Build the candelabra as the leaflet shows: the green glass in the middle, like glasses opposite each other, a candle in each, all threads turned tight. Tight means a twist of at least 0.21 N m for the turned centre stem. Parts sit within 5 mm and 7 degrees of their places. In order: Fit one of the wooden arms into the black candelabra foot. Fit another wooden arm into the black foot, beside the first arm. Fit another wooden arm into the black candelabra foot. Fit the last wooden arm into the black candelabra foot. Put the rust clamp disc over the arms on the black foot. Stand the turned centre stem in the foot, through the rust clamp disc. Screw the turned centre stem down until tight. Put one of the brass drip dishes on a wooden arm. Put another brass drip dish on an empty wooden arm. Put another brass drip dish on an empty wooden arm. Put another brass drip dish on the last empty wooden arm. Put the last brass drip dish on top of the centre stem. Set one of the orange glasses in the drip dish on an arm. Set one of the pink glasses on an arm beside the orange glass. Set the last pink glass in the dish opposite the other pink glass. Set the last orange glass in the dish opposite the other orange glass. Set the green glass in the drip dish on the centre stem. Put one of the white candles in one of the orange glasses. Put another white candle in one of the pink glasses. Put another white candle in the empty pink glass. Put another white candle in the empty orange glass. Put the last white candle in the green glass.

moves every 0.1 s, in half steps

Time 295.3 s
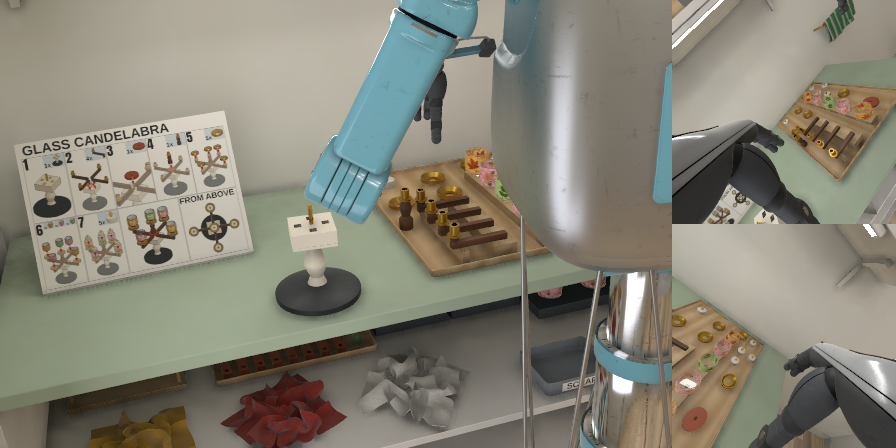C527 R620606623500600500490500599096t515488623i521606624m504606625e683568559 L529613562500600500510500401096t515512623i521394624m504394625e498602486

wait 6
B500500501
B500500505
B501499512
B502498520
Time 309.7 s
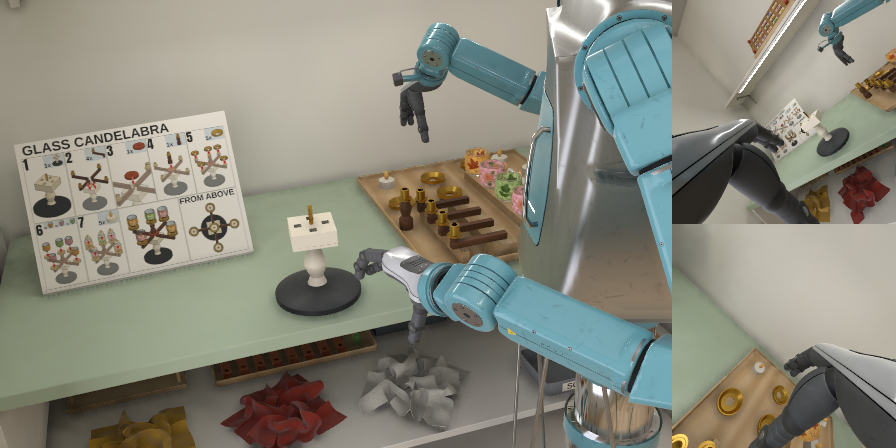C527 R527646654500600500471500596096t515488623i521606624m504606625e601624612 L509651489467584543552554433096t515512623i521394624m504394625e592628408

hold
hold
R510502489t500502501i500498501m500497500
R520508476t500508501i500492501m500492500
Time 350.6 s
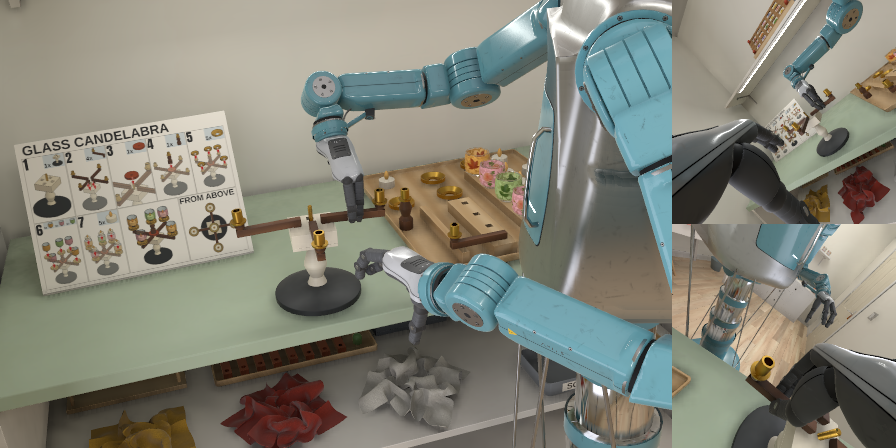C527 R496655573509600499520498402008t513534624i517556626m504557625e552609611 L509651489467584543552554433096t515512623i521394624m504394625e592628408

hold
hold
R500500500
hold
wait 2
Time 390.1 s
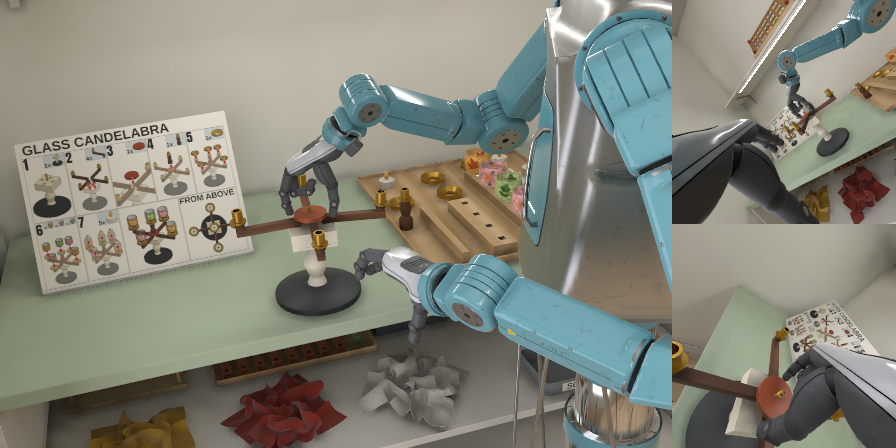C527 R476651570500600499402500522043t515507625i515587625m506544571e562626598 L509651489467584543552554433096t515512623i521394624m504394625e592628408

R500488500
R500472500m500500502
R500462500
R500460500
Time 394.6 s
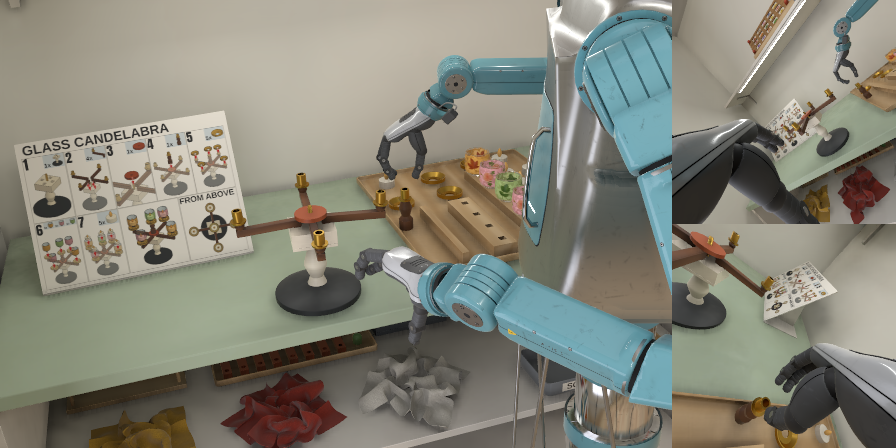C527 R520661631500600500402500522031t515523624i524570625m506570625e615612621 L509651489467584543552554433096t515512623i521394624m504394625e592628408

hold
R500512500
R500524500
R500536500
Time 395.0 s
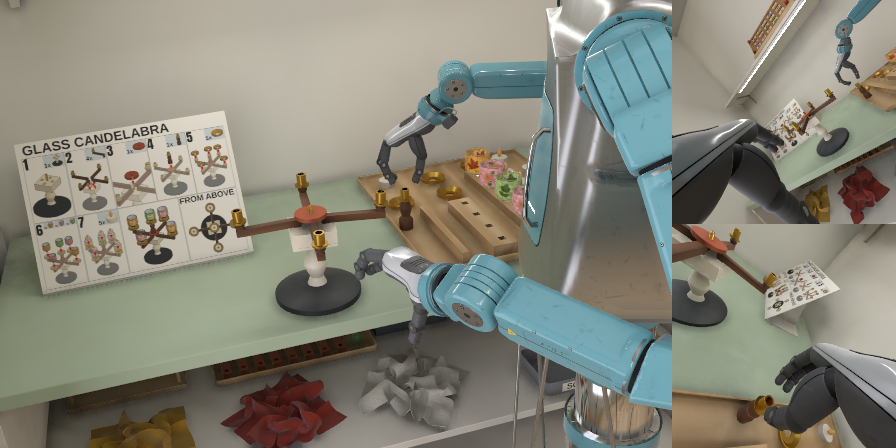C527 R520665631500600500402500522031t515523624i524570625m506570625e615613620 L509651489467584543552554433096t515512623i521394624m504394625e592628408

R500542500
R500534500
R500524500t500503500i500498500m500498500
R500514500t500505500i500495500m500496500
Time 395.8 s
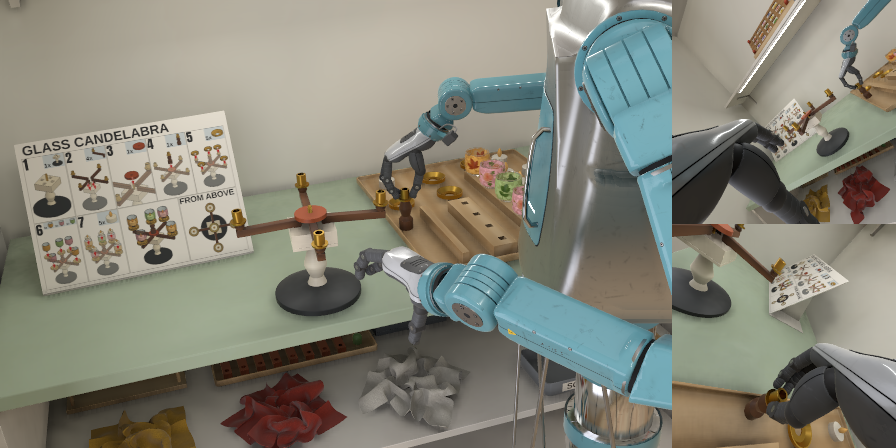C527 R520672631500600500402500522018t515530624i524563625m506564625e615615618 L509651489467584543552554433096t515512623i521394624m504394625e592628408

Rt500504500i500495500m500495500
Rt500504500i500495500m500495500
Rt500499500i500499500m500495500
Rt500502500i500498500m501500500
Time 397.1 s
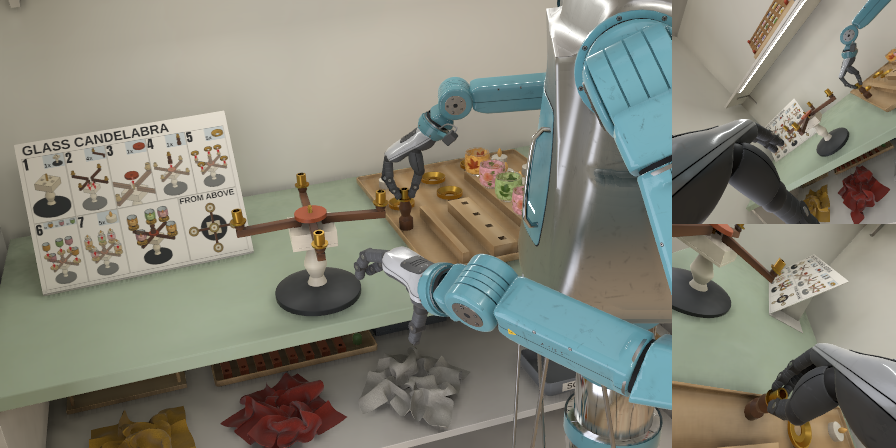C527 R520672631500600500402500522011t515533625i524559626m507559625e615615618 L509651489467584543552554433096t515512623i521394624m504394625e592628408

R500466500
R496446493
R488434484
R475426468t501510497i499494498m499496498
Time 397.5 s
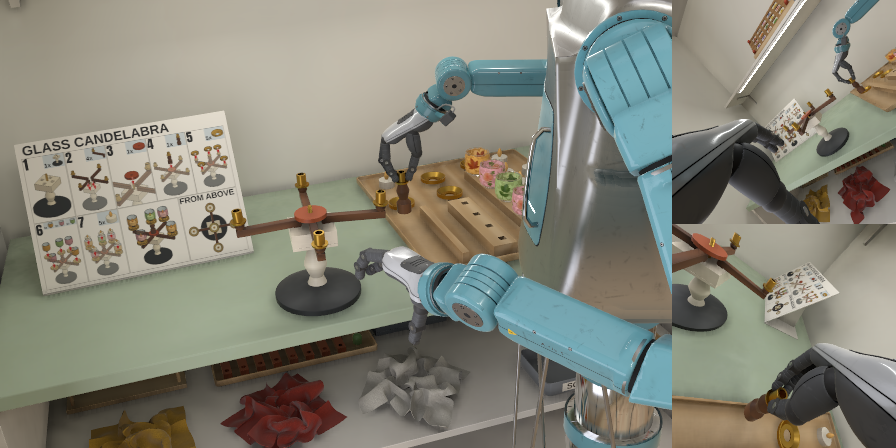C527 R518660628500600500402500522011t515533625i524559626m507559625e614612621 L509651489467584543552554433096t515512623i521394624m504394625e592628408

R465422451t501511497m499495498
R456426438
R450434432i499494498
R448440429
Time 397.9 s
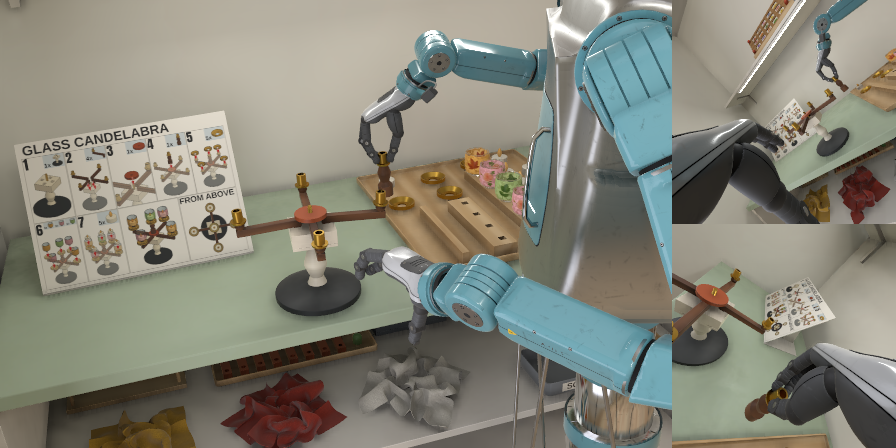C527 R508644615500600500402500522010t515534625i524559626m506559625e603612624 L509651489467584543552554433096t515512623i521394624m504394625e592628408

R447444427
R446450425
R445452424
R444454422
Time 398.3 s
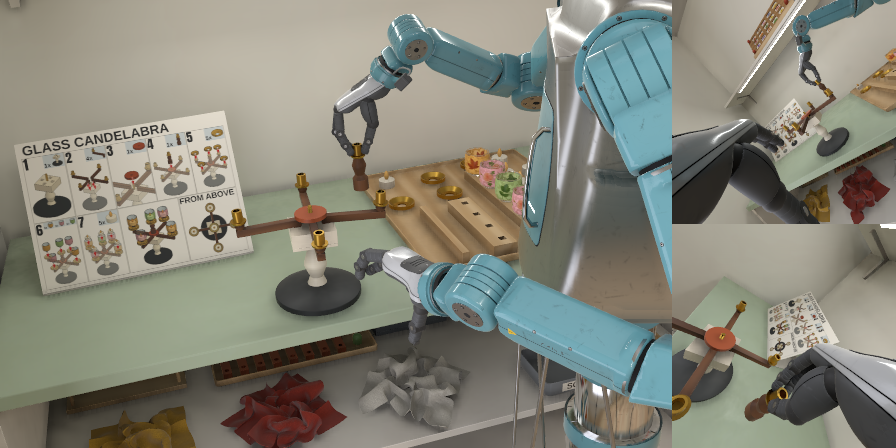C527 R498635600500600500402500522010t515534625i524559626m506559625e583615621 L509651489467584543552554433096t515512623i521394624m504394625e592628408

R443456420
R441458421
R440462420
R442470418
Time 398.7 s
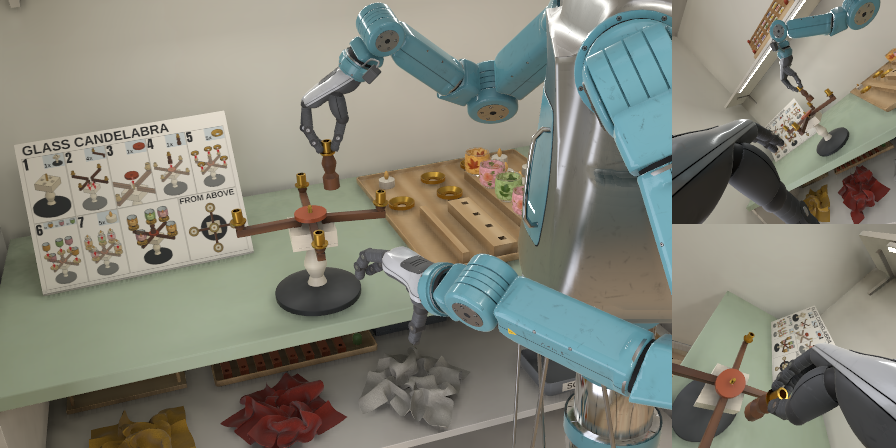C527 R484625581500600500402500522010t515534625i524559626m506559625e561616611 L509651489467584543552554433096t515512623i521394624m504394625e592628408

R447478422
R460496445
R474510467
R489510486
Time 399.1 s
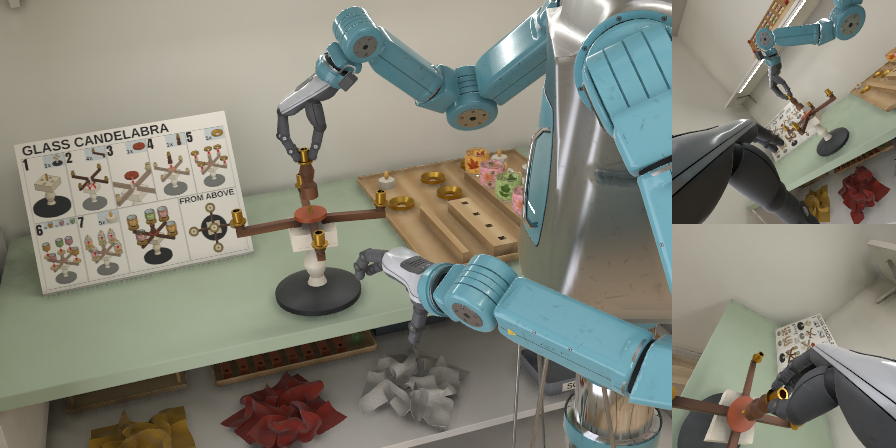C527 R476625570500600500402500522010t515534625i524559626m506559625e550615601 L509651489467584543552554433096t515512623i521394624m504394625e592628408

hold
hold
hold
hold
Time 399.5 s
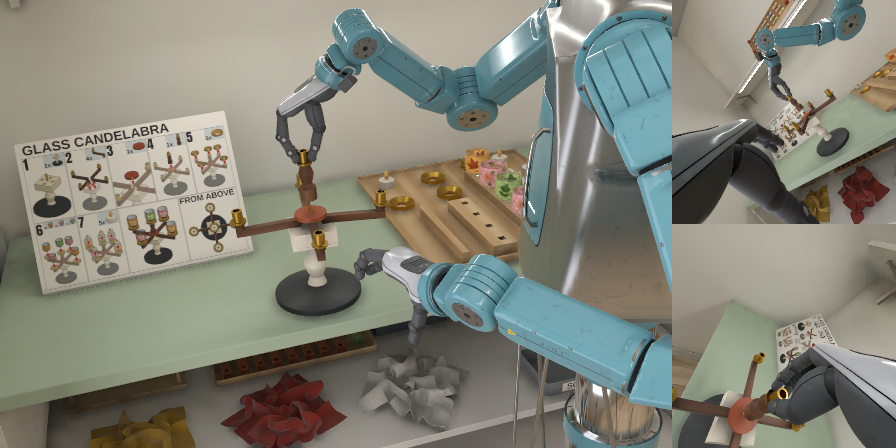C527 R476625570500600500402500522010t515534625i524559626m506559625e550615601 L509651489467584543552554433096t515512623i521394624m504394625e592628408

hold
hold
R500504500
R502508499499500503500
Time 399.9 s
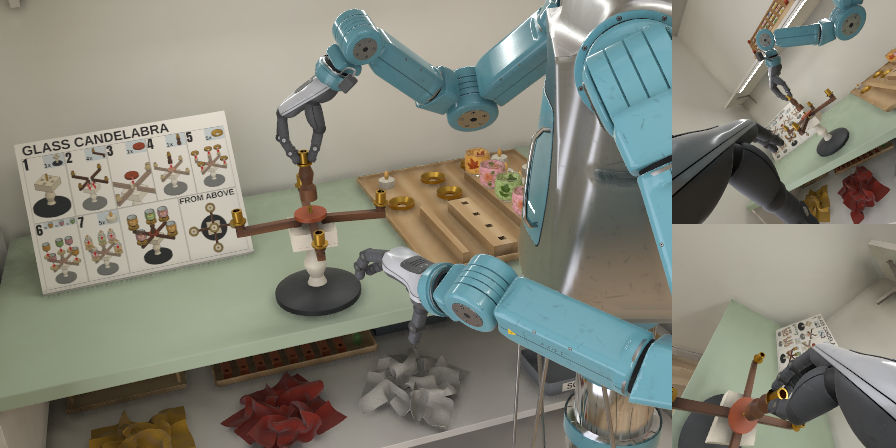C527 R476625570500600500402500522010t515534625i524559626m506559625e550615601 L509651489467584543552554433096t515512623i521394624m504394625e592628408

R504510500498500504500
R503510501
R500510500
R499510498
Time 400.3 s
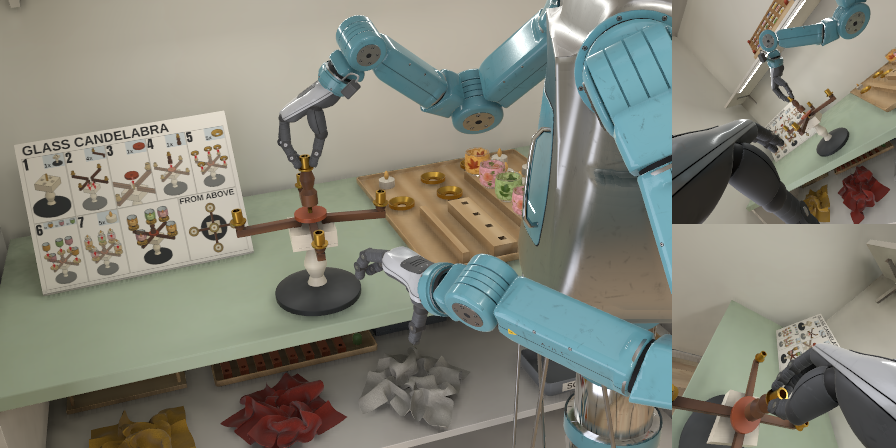C527 R476628570498600499402499522010t515534625i524559626m506559625e552617601 L509651489467584543552554433096t515512623i521394624m504394625e592628408

R499510498
R500508500
R500508500
R500510500
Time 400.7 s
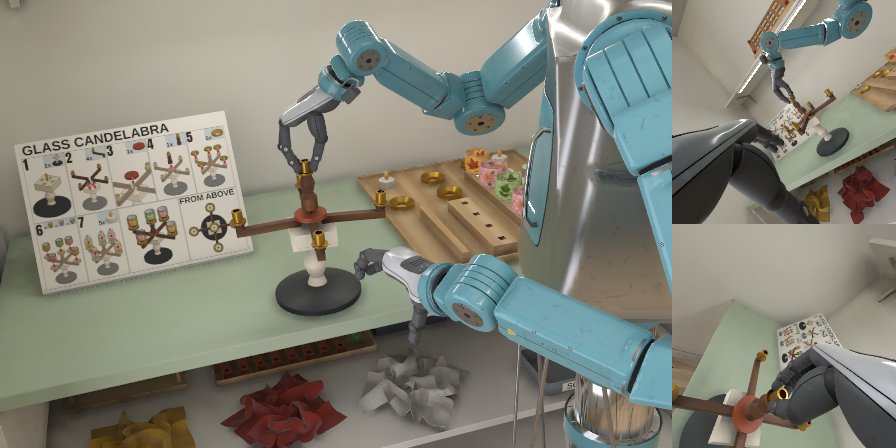C527 R476630570498600499402499522010t515534625i524559626m506559625e553618601 L509651489467584543552554433096t515512623i521394624m504394625e592628408

R500510500
R500506500
hold
hold
Re502494511
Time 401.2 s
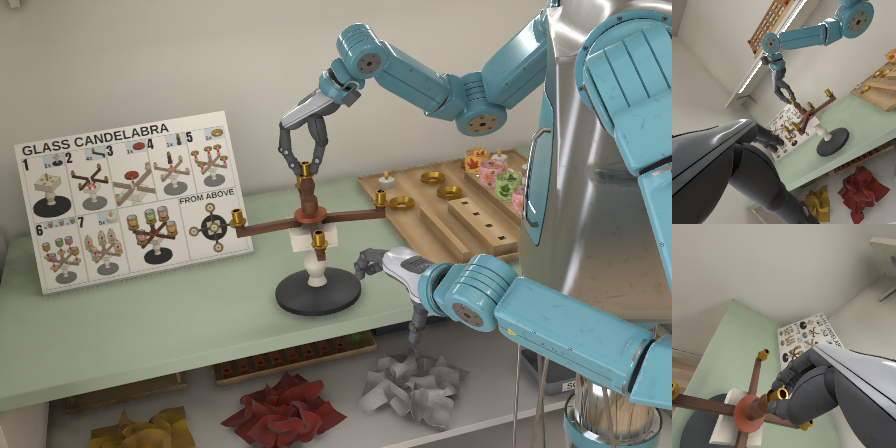C527 R476631570498600499402499522010t515533625i524558626m506559625e554618601 L509651489467584543552554433096t515512623i521394624m504394625e592628408

Re498472534
Re495454553
R500502500500500500500e492446555
Re491442550
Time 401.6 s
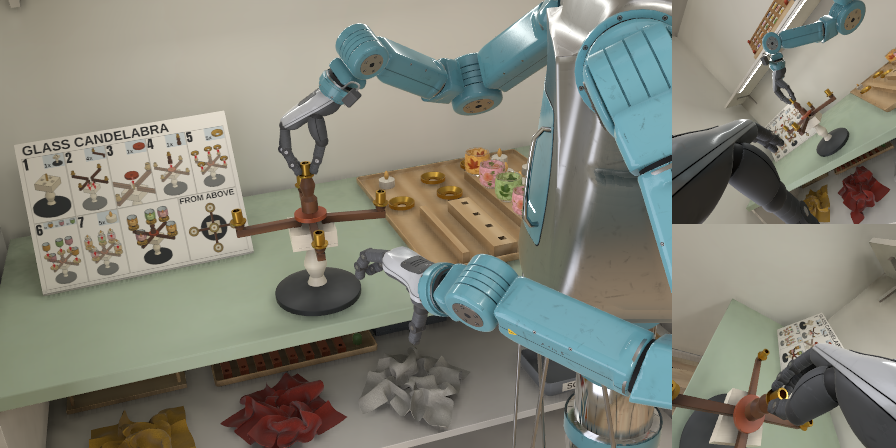C527 R476631570498600499402498522010t515534625i524558626m506559625e552610610 L509651489467584543552554433096t515512623i521394624m504394625e592628408

Re493440545
Re491438539
Re491438534
Re491440527
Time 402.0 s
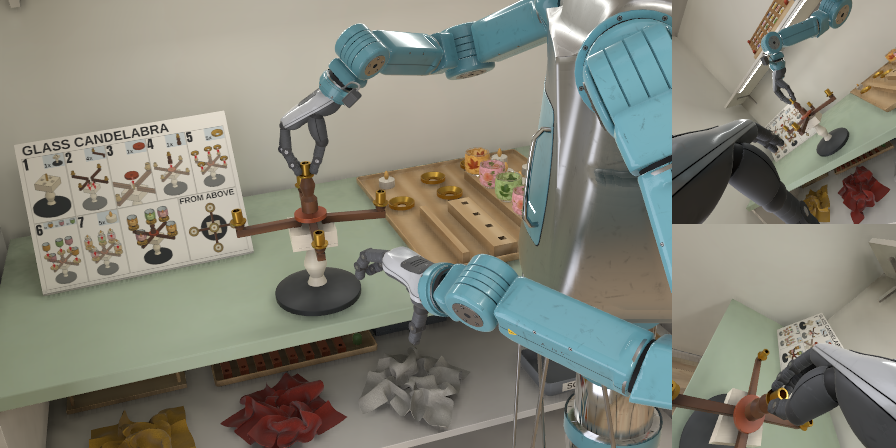C527 R476631570498600499402498522010t515534625i524558626m506559625e550596619 L509651489467584543552554433096t515512623i521394624m504394625e592628408

Re490440522
Re490440518
Re491440515
Re490440511
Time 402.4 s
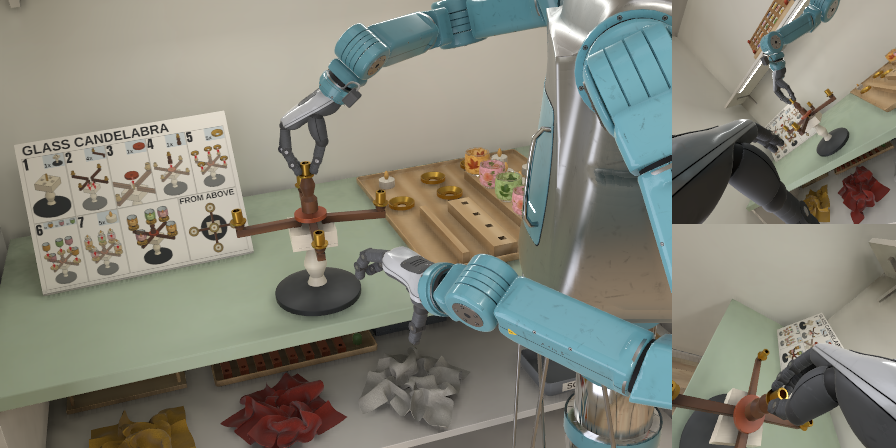C527 R476631570498600499402498522010t515534625i524558626m506559625e548583622 L509651489467584543552554433096t515512623i521394624m504394625e592628408

Re491442508
Re490442504
Re486436497
Re487436494
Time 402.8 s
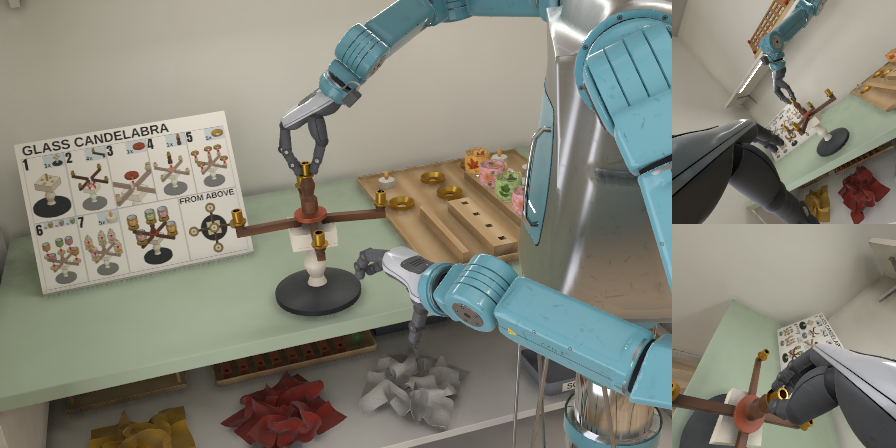C527 R476631570498600499402498522010t515534625i524558626m506559625e545570623 L509651489467584543552554433096t515512623i521394624m504394625e592628408

R500502500500502500500e486440490
R501502502500520500500e483464485
R501502502499544498500
R498504501499568498500
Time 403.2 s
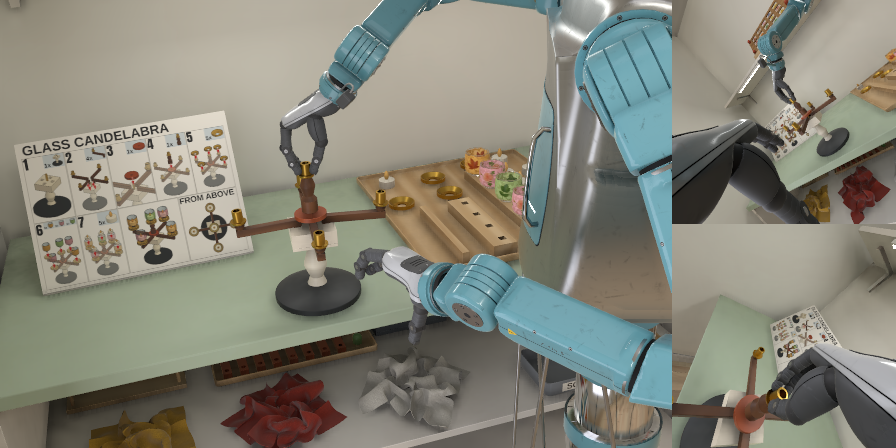C527 R476631570498600498407499537010t515534625i524558626m506559625e541562619 L509651489467584543552554433096t515512623i521394624m504394625e592628408

R498504501499588498500e447510441
R500504500499598498500e445504431
R500502500499598498500e450506428
R501502502499598498500
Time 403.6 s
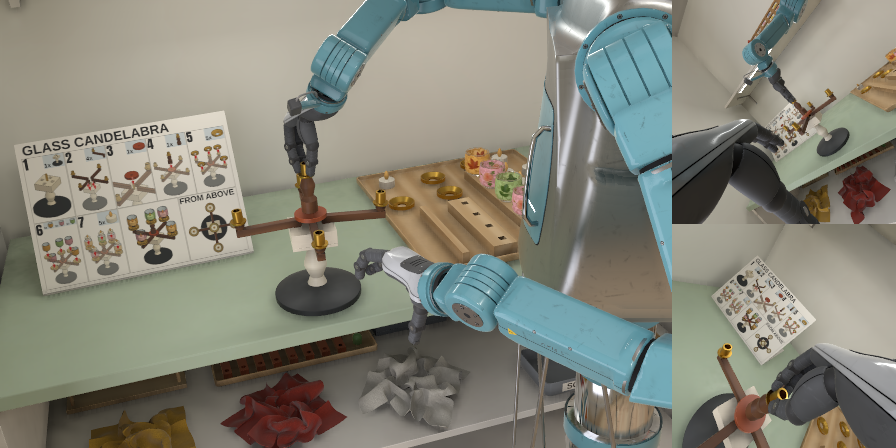C527 R476631570498600498452500588010t514533625i524558626m506559625e530563606 L509651489467584543552554433096t515512623i521394624m504394625e592627408

R501504502499600498500e462514432
R503504501499598498500e465486430
R503504501499596498500e469472428
R502502499499582498500e478480438
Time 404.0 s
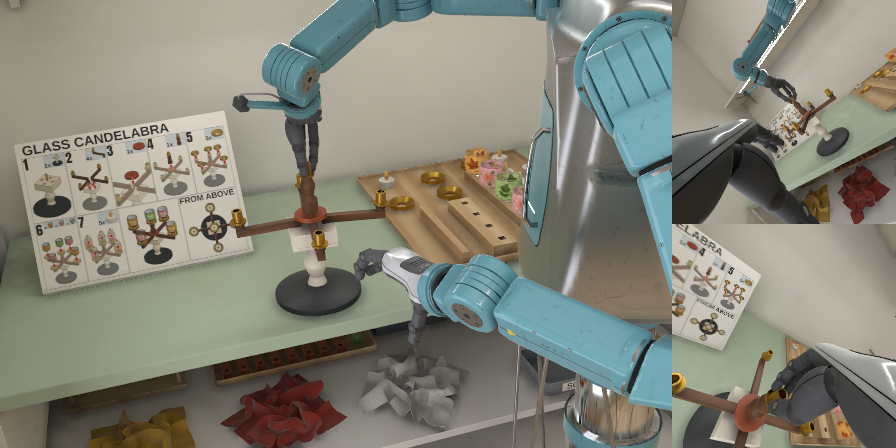C527 R476631570498600499514501599010t515533625i524558626m506559625e523562591 L509651489467584543552554433096t515512623i521394624m504394625e592628408

R502502499499562498500t501509497m500497498
R502502499497534499500t500503499i500498499m500499499
Rt500499500i500501500m500501500
R502502499500502500500t500499500m500501500
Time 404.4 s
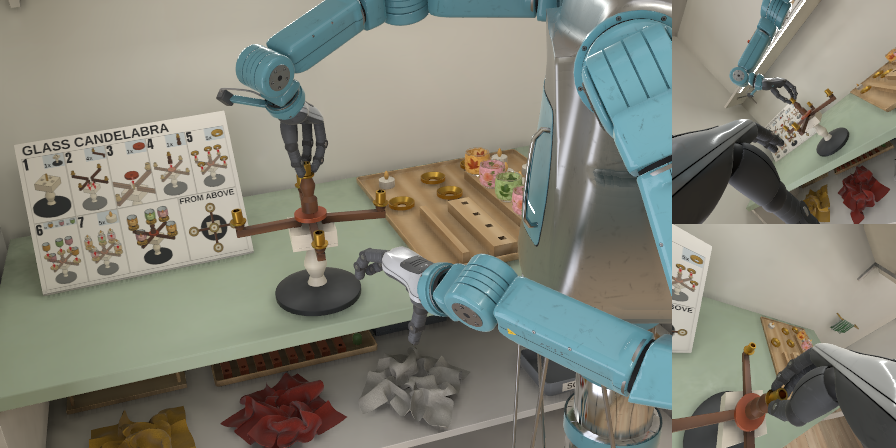C527 R476631570498600499551502586012t514532625i524558625m506559625e521562586 L509651489467584543552554433096t515512623i521394624m504394625e592628408

Rt500498500i500502500m500502500
R500502500t500498500i500502500m500503500
Rt500496500i500506500m500505501
Rt501491500i499512500m500512501
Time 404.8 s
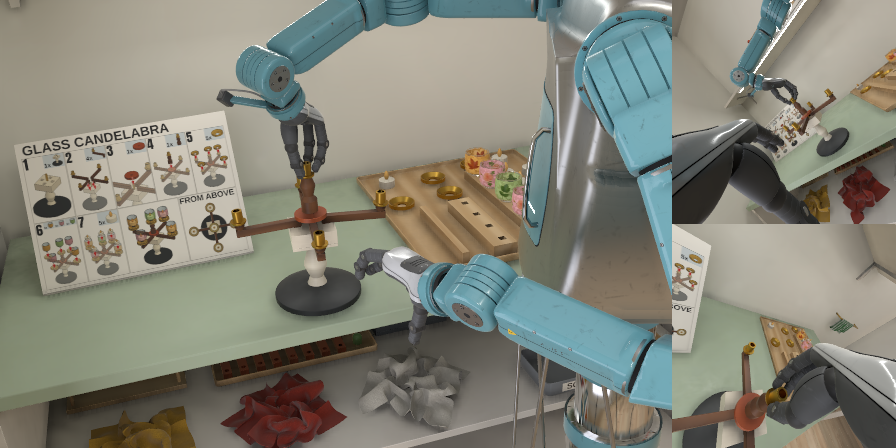C527 R476631570498600499551501586019t514528625i524564626m506562625e521562586 L509651489467584543552554433096t515512623i521394624m504394625e592628408

Rt501490500i499512500m500517501
hold
Rm501503500
hold
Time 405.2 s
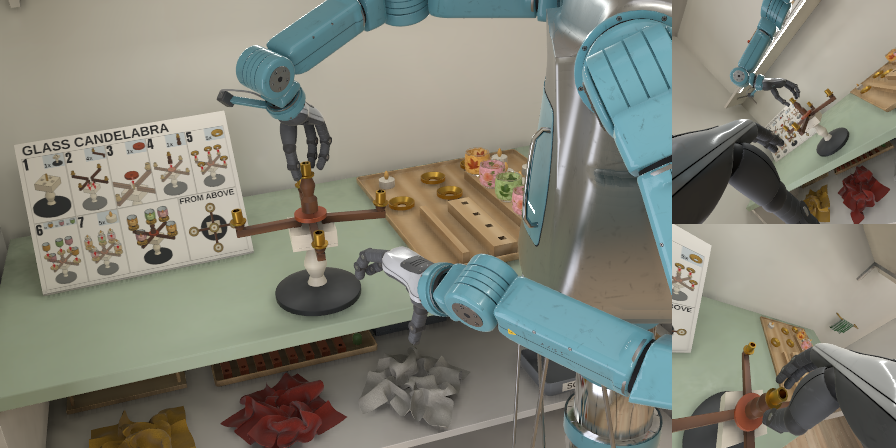C527 R476631570498600499551501586040t515520625i523574626m506576626e521562586 L509651489467584543552554433096t515512623i521394624m504394625e592628408

Rm500497500
R498506501501500497500
R499514503
R498528501502500499500
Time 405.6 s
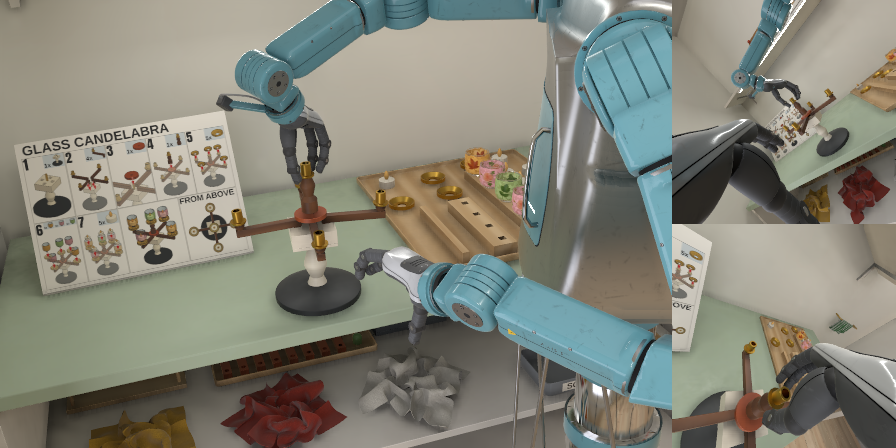C527 R476633570499600500551500586039t515519625i523574626m506574626e521564585 L509651489467584543552554433096t515512623i521394624m504394625e592628408

R500538500502500499500
R500550500e499522487
R500558500t500503500i500498500m500498500
R500552500t500505499i500497499m500498499
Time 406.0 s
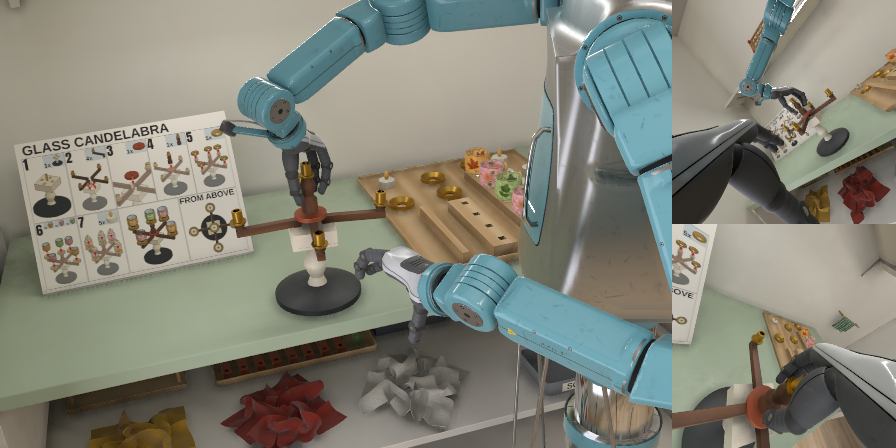C527 R476644570500600500551499586037t515521625i523573626m506573626e520569582 L509651489467584543552554433096t515512623i521394624m504394625e592628408

R500538500t500502500i500498500m500498500
R500520500
Rt500499500
hold
hold
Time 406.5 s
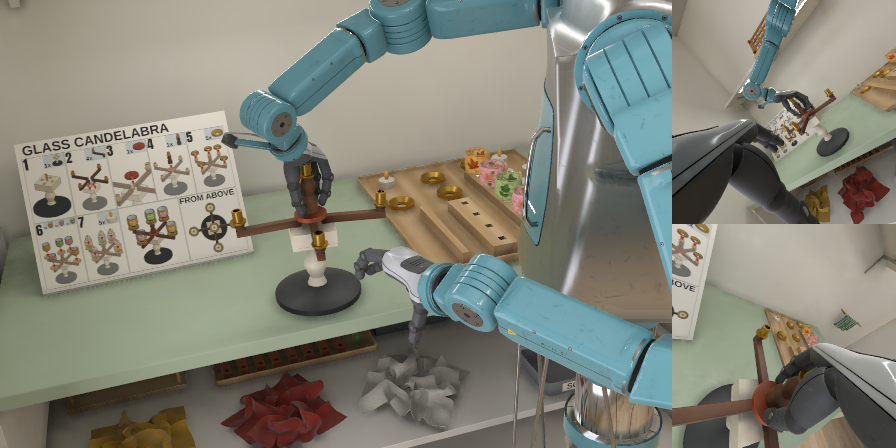C527 R476648570500600500551500586035t515522624i523572626m506572626e520573581 L509651489467584543552554433096t515512623i521394624m504394625e592628408

R500500500500476500500
R498500501500450500500
R498500501500424500500
R500500500500404500500e513460551
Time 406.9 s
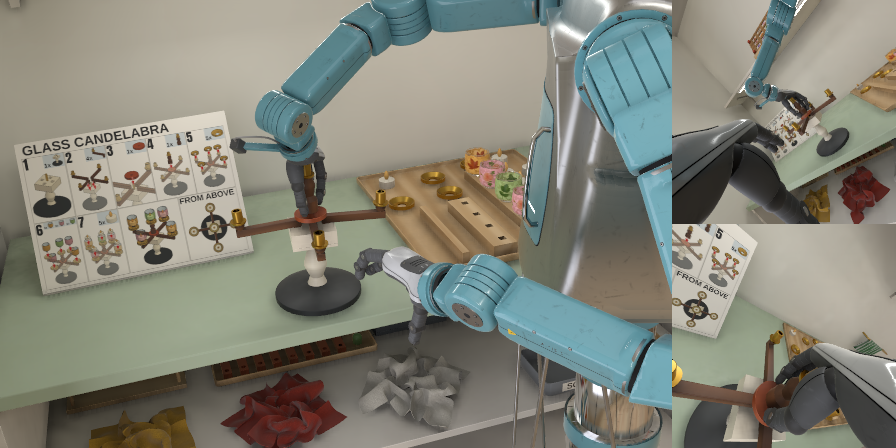C527 R476648570500600500519500598035t515522624i523572626m506572626e521569586 L509651489467584543552554433096t515512623i521394624m504394625e592628408

R500500500499394498500
R500500500499390498500e524458561
R502500499499390498500e534476573
R503500498499390498500e547496586
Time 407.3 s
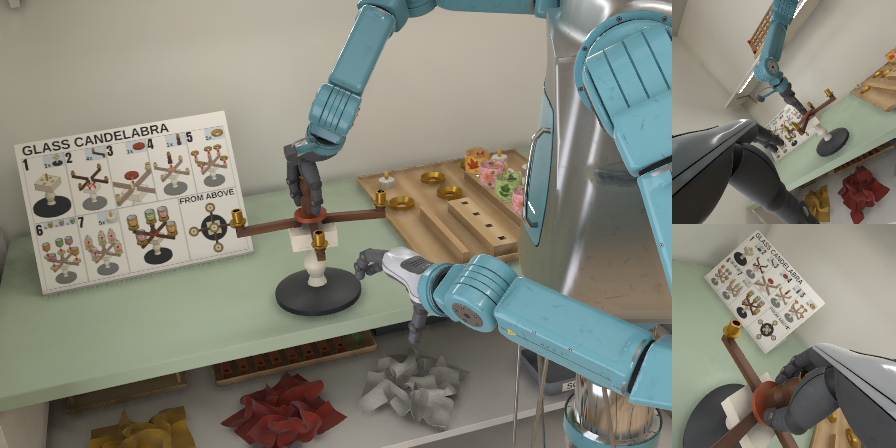C527 R476648570501600500441500581035t515522624i523572626m506572626e527561600 L509651489467584543552554433096t515512623i521394624m504394625e592628408

R500500500500390500500e555504588
R500500500500390500500t500503500i500496500m500497500e563512586
R500502500499392498500t500505500i500494500m500494500e561516575
R500502500499398498500t500505500i500494500
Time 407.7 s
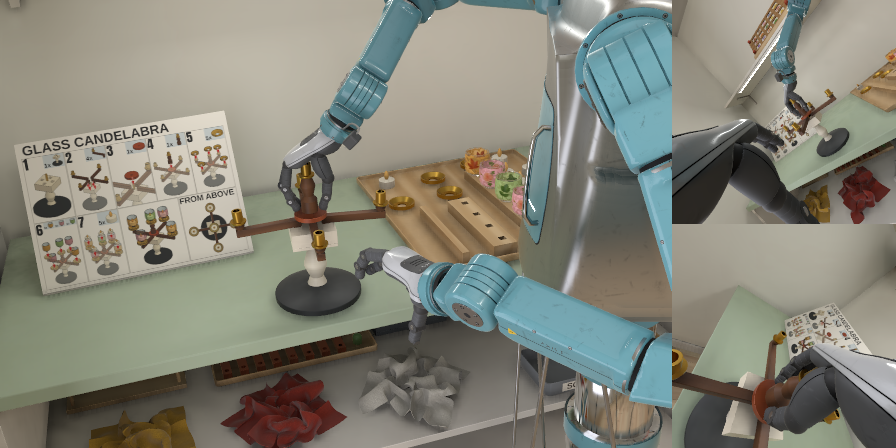C527 R476648570501600501401501512029t515524624i523568626m506569626e539563617 L509651489467584543551554433096t515512623i521394624m504394625e592627408

R500500500498422501500t500505500i500494500m500494500
R498498501498454501500t500504500i500499500m500499500e509478506
R499500503500500500500t500502499i500498499m500499499
R499500503500542500500t500506498i500496498m500497498
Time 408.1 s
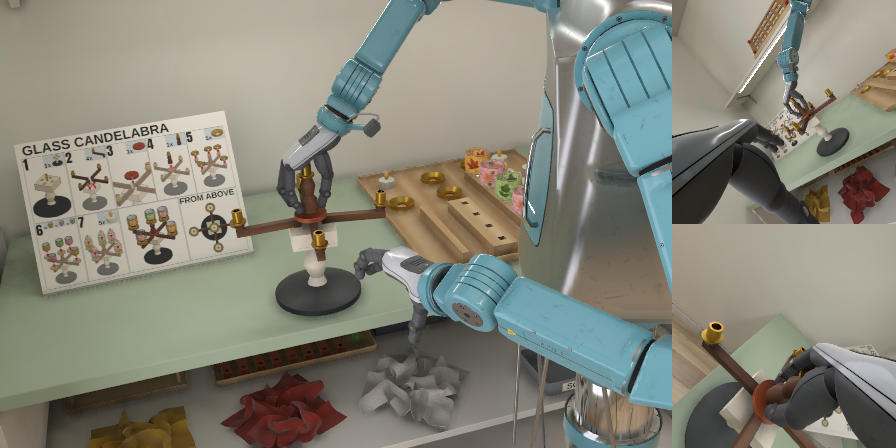C527 R476648570501600501403501477024t516527625i524566626m506566626e542561620 L509651489467584543552554433096t515512623i521394624m504394625e592628408

R498500501498576501500t500510497i499494498m500495498e483528485
R498500501499598503500m500494498
R498500501501608502500e453526447
R499500503501610502500
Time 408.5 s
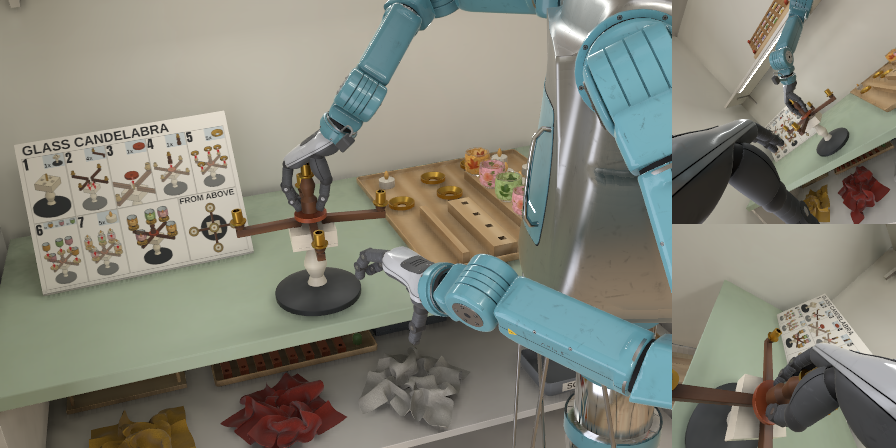C527 R476648570501600500409501542022t515527624i524564625m506565625e536567614 L509651489467584543552554433096t515512623i521394624m504394625e592628408

R499498503501612502500t501510498e450524428
R499498503501612502500m500496499
R501500502503612501500
R501500502502610499500e468532426
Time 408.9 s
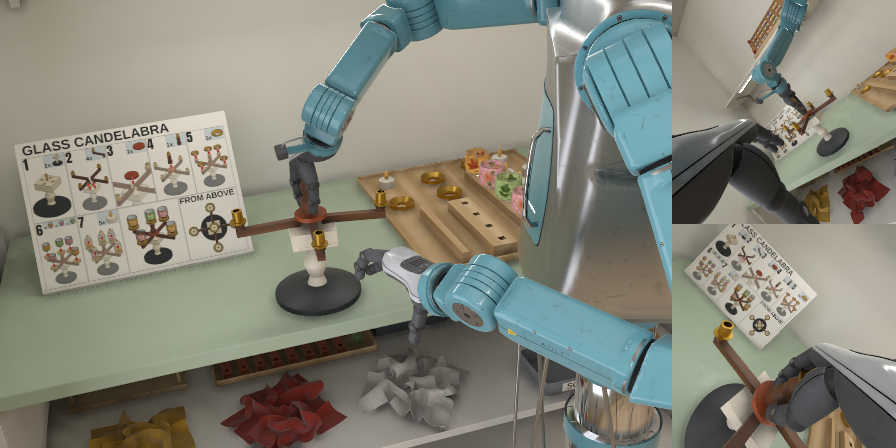C527 R476648570500600500471500596022t515527624i523564625m506565625e526574598 L509651489467584543552554433096t515512623i521394624m504394625e592628408

R501500502500608500500
R501498502501602502500t501508498i500497499m500497498
R501498502503578501500t500503500i500499500m500499500
R500500500503546501500t500499500i500501500m500501500
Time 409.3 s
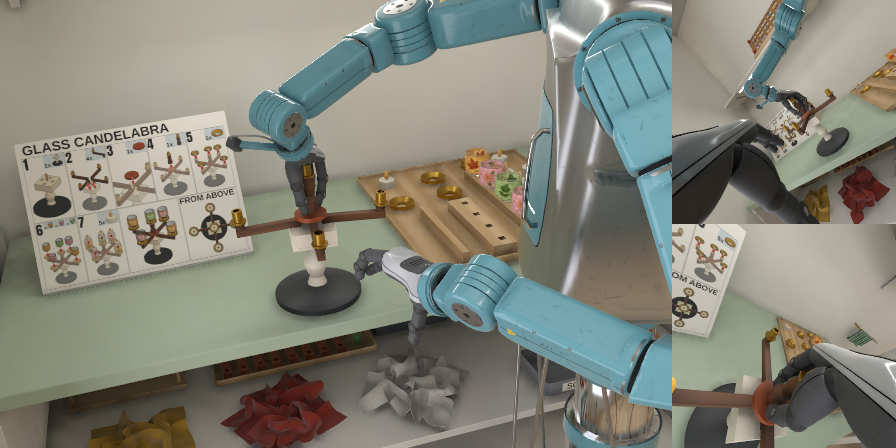C527 R476648570500600500537500593022t515527624i524564625m506565625e522580585 L509651489467584543552554433096t515512623i521394624m504394625e592628408

R500500500500500500500t500499500m500501500
R500500500500458500500t501498500i500502500m500502500e503484524
R499500503500424500500t500498500i500503500m500502500
R499500503500404500500t500496500i500505500m500505500
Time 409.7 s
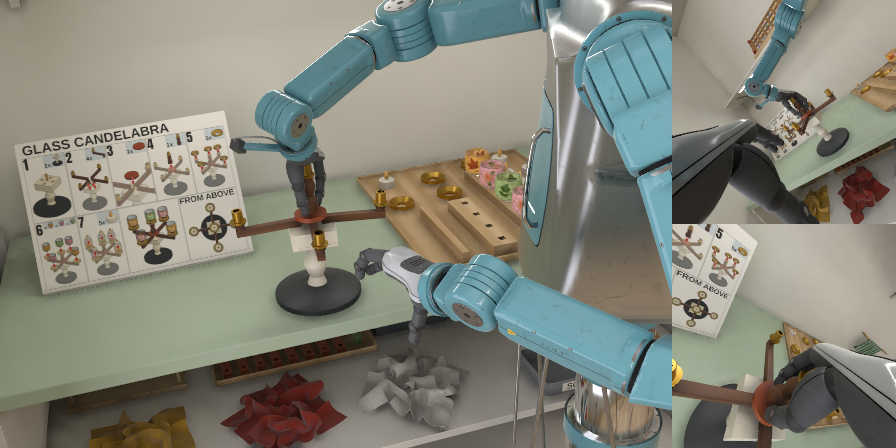C527 R476648570500600500519500598028t515524625i524566625m507567626e523577589 L509651489467584543552554433096t515512623i521394624m504394625e592628408

R500500500500394500500t500496500i500505500e523466566
R500500500500390500500t500498500m500503500
R500500500499388498500e536466572
R502500499499390498500t500501500
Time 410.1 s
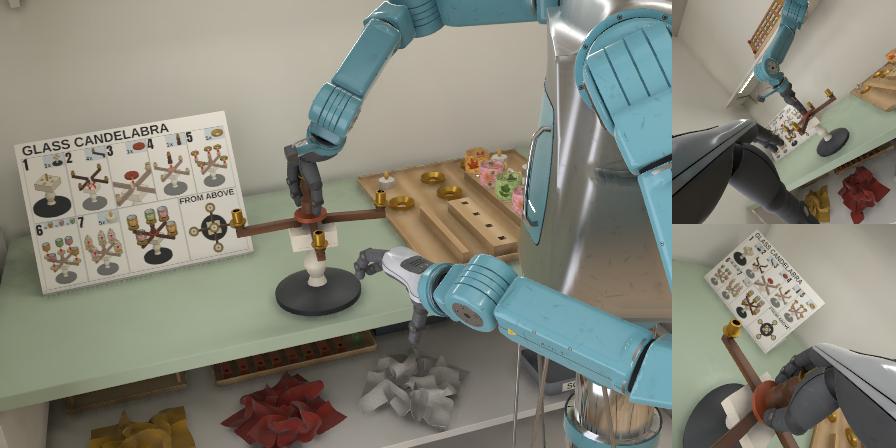C527 R476648570500600500450500587035t515521624i524571625m507571626e529570604 L509651489467584543552554433096t515512623i521394624m504394625e592627408

R500500500500390500500e546470570
R500500500500390500500t500504500i500498500m500497500
R500500500499392498500t500506500i500496500m500494500
R500500500499398498500i500496500e540476541
